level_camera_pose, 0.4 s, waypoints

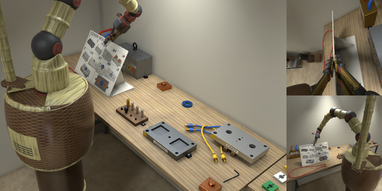R -210 803 1928, -64 77 9, 67 49 55, 2. Base. Camera 1058, 1 53 85, 100 -2 0
R448701732436577509567549555002 B500500500

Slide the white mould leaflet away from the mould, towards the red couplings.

R454701712436576508567550555000
